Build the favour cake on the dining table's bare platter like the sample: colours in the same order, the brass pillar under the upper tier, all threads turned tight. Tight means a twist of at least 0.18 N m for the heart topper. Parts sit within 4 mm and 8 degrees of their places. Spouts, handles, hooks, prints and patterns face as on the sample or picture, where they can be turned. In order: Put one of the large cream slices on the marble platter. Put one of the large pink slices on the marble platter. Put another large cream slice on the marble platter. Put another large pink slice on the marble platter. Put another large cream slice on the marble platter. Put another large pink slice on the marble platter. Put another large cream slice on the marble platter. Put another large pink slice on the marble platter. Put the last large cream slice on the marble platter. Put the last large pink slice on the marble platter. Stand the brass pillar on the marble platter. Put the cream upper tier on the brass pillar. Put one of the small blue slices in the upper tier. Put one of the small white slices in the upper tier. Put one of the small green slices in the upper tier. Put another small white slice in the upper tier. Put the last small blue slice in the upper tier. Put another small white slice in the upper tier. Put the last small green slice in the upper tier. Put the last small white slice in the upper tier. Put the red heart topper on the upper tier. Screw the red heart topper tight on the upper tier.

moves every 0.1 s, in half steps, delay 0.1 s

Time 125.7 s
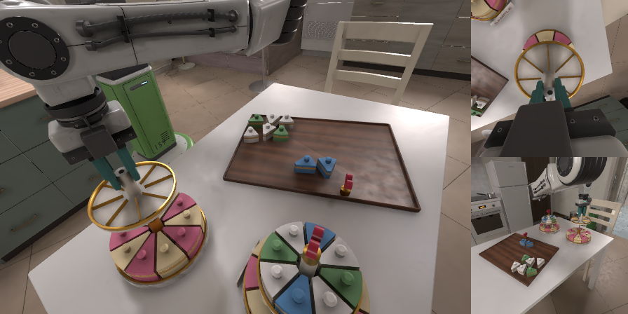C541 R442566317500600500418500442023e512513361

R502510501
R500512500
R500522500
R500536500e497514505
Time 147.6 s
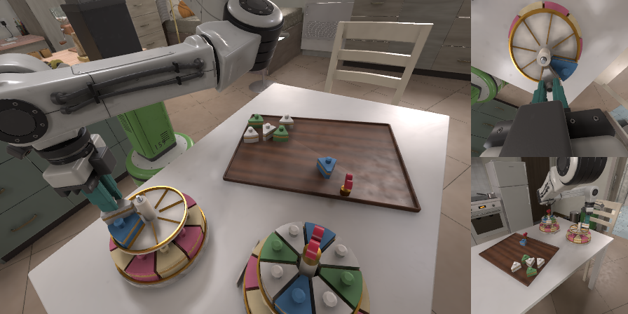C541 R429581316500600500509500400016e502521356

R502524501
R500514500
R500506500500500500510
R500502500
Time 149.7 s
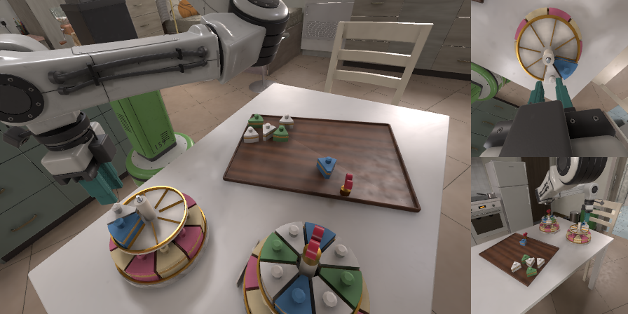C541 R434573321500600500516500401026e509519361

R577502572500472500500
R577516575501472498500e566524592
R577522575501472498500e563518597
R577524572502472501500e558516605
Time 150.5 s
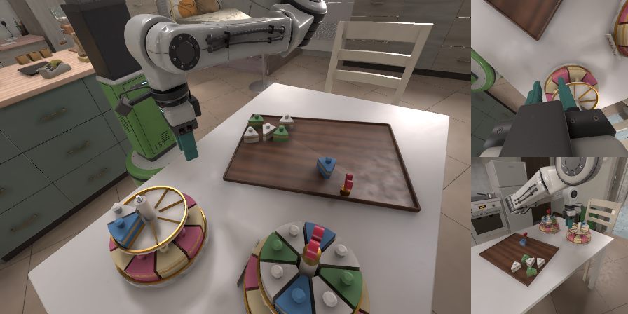C541 R467579351500600499553499415034e534525405

R577522572500472500500e526492632
R579522573503472499500e516486632
R579522573503472499500e502488635
R577522572500472500500e479508644
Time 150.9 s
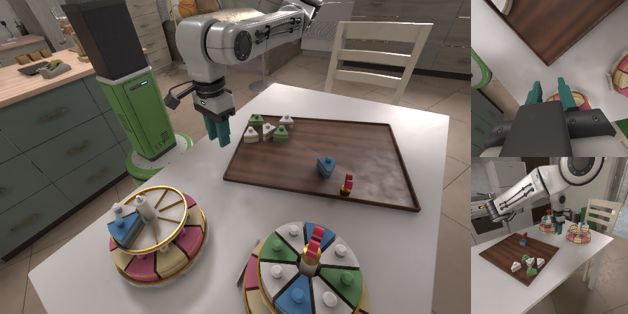C541 R481583365500600500568500426034e537524426

R577524572500474500500e469508642
R577524572500474500500e465492626
R579522573501472498500e467476615
R577522572501472498500e464474606
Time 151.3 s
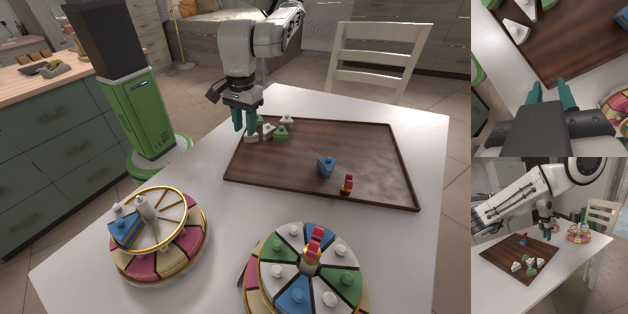C541 R500589382500600500582500443034e530522462

R577522572500472500500e460474593
R577524572500472500500e457476584
R575526571500474500500e455482571
R566528560500478500500e462488554
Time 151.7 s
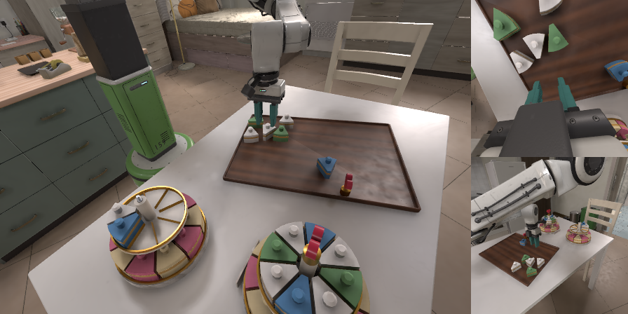C541 R514593396500600500591500459034e523518477

R554528550500480500500e471494536
R534524532501486498500e481502521
R520520518
R507510507500498500500
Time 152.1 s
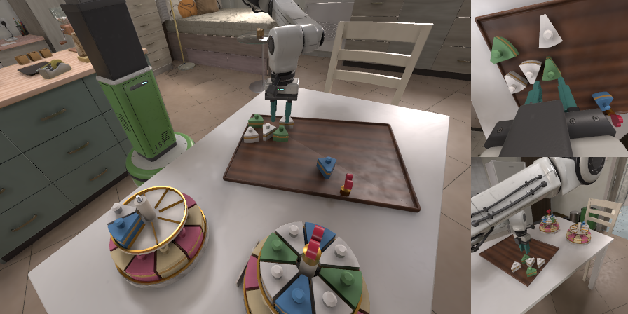C541 R526599407500600500596500473034e516517486

hold
R498500499
hold
hold
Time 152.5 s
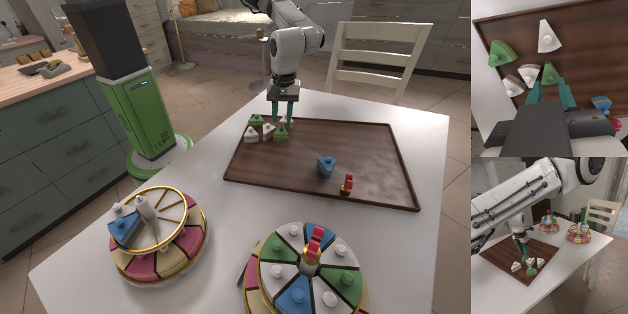C541 R527600408500600500597500474034e516517486

hold
R500512500
R500526500
R500534500
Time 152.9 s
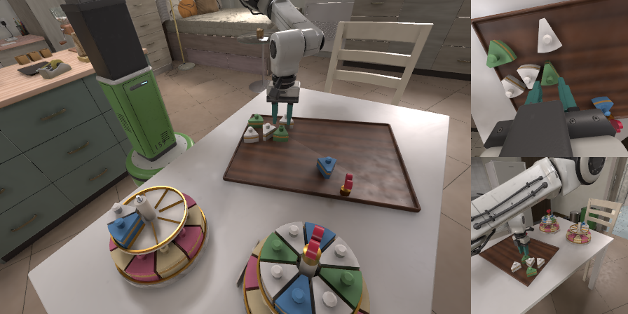C541 R527602407500600500597500474034e516518486

R500534500500500500479
R500526500
R500514500
hold
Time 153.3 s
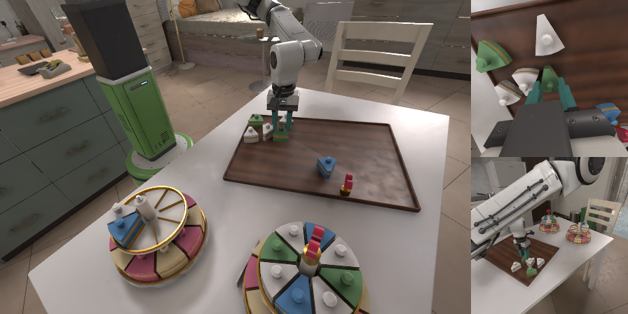C541 R527608407500600500597500474034e515522485

hold
hold
hold
R500488500
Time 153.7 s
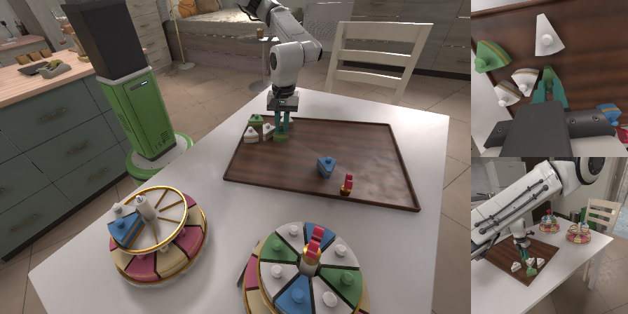C541 R527609407500600500597500474016e515522485

R498474499500500500496e509482501
R497452498500502500500
R491434492500506500500
R472426477500516500500
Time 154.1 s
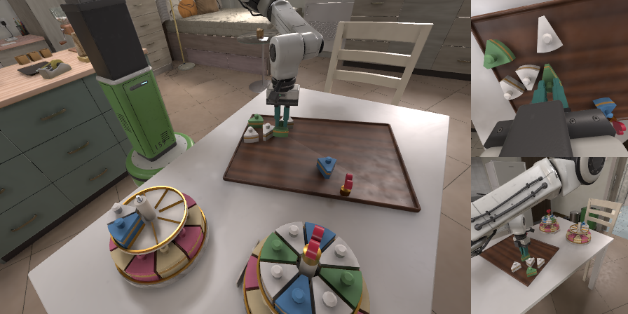C541 R526601407500600500596500473016e516519485

R453428459500528500500e538470472
R442442450500536500500e545478453
R437456447500538500500e547488443
R435468445500538500500
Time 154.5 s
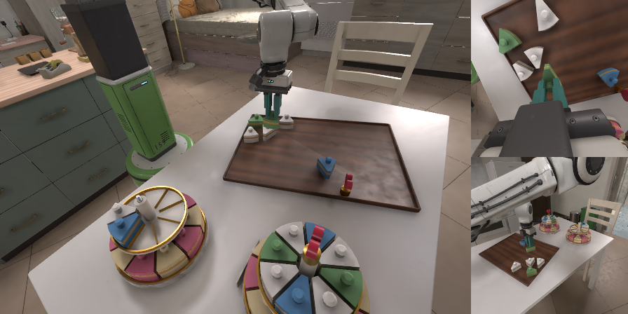C541 R515587397500600500587500450016e525513478

R438474445500538500500
R438476445500538500500
R437478447502538501500e541506412
R435478445502538501500e539506404
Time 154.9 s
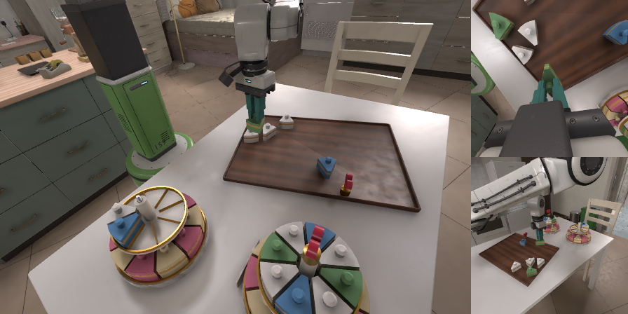C541 R501582385500600500569500428016e534514461

R435478445500538500500e532508397
R435476445499538502500e525508397
R437476447499538502500e519502391
R437478447500538500500
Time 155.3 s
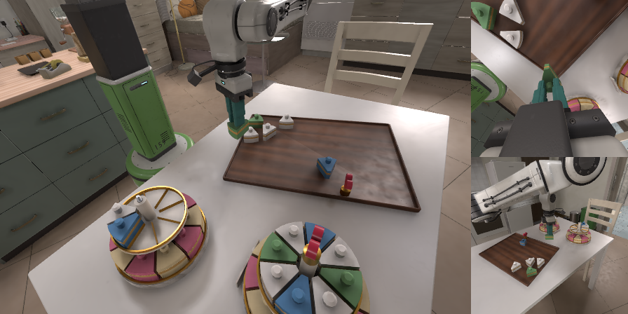C541 R489577375500600500550500413016e539515444

R437478447500538500500
R438478445500538500500
R438478445500538500500
R435476445499538502500e484492386
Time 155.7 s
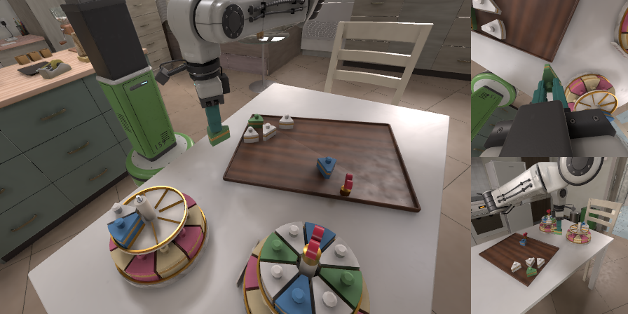C541 R474572362500600501520500402016e539516413

R437476447499538502500e476486388
R437478447500538500500e472486393
R437478447498538499500e465486398
R437476447497538501500e460484404
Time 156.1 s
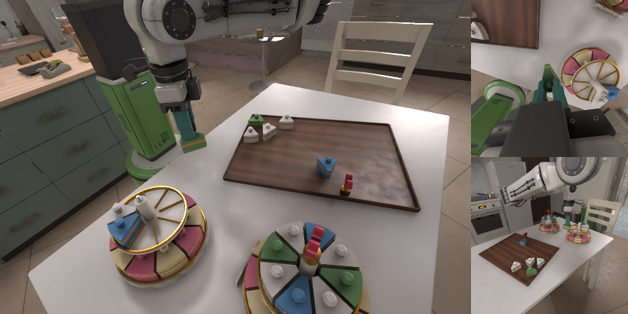C541 R461567351500600500491500400016e533513390

R438478445499536502500e456486411
R438478445500536500500e452482413
R435478445500538500500e450478416
R435484445499538502500e447480424
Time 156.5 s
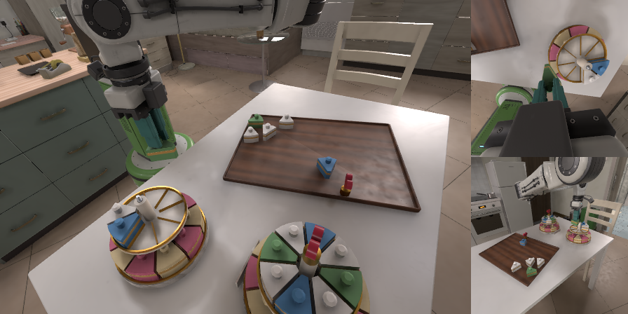C541 R447563339500600500464500407016e523509371

R437492447499538502500
R439506448500538500500
R442524450500536500500
R462550467499524502500
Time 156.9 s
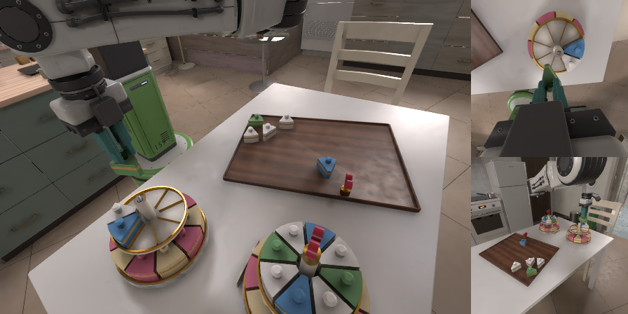C541 R434564328500600501440501420016e511508357

R483564486497510501500e482526495
R498554496
R498534499500500500500
R500516500
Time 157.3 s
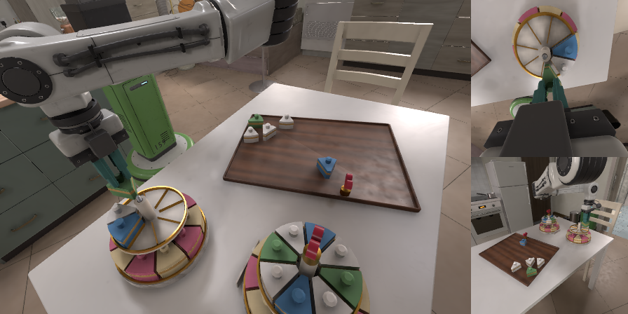C541 R432575326500600500436500423016e508513357

hold
hold
R502510501
R502520501
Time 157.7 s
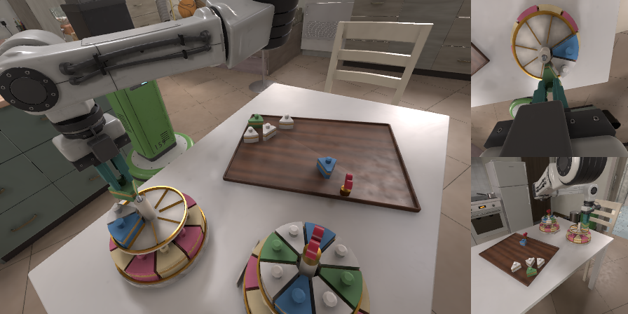C541 R432576326500600500437500423016e508513357

R502530501
R500534500
R500530500
R500522500
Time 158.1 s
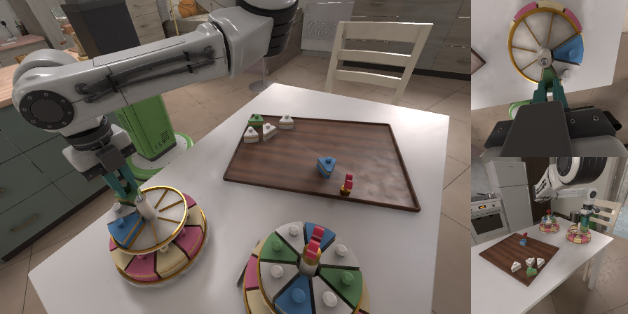C541 R432582326500600500437500423016e508517358

R500514500
R500508500500500500510
hold
hold
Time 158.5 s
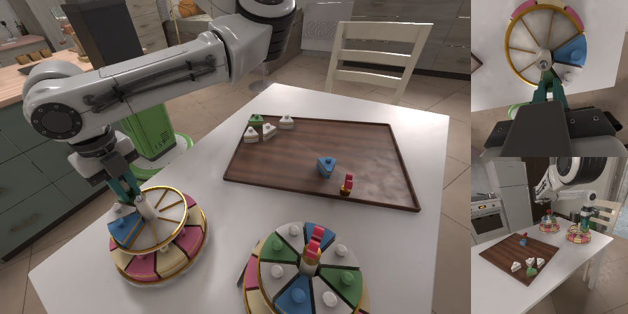C541 R432585326500600500436500423016e508519359

hold
hold
hold
hold
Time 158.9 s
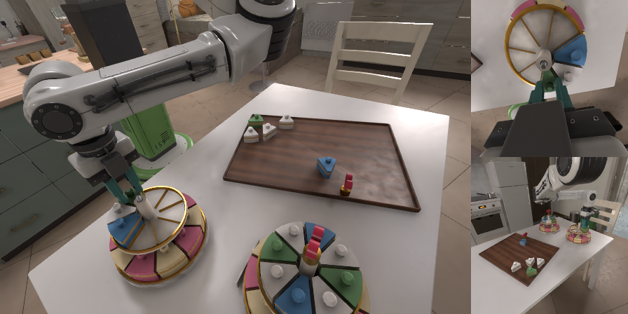C541 R432585326500600500437500423026e508519359

hold
R500488500e501488496
R502474501e504480493
R507454504500502500500
R517442511500506500500
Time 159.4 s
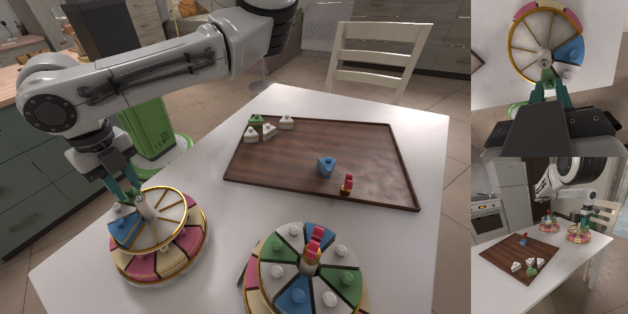C541 R433582326500600500436500423026e508517358

R546448525500518500500
R568468538500526500500
R552486530500518500500e545496544
R518494512e512522525
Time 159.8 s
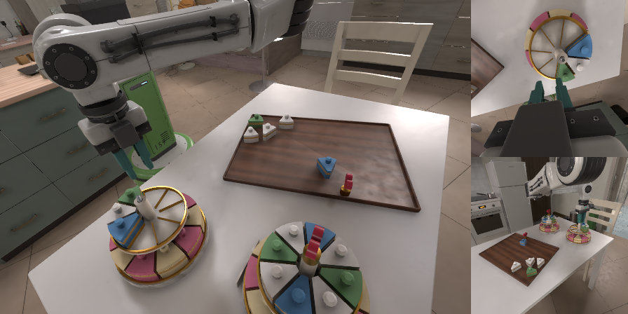C541 R443572332500600500427500432026e517511364

Re494538513
R514504507501506498508e505532522
R551510529500518500500
R582514547500528500500
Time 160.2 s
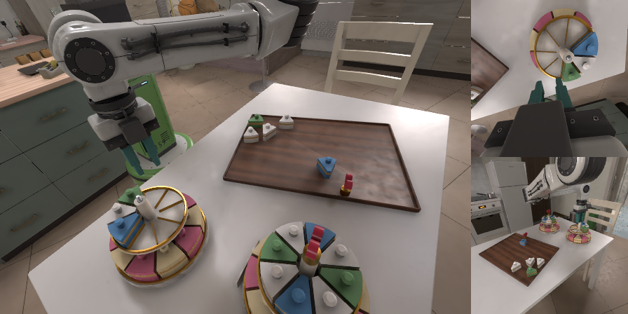C541 R448573335500600500422500437026e522517373

R595518553500532500500
R593522552500534500500e562480598
R592524553500534500500e555472598
R591524558501534498500
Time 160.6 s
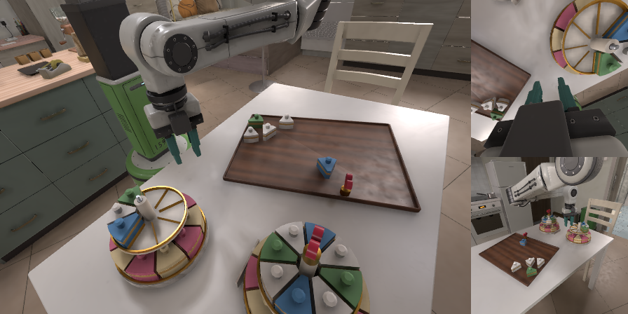C541 R466577344500600500411500455034e532515389

R585524563501532498500
R582524568500532500500
R579524573500534500500e527462611
R571522578500534500500
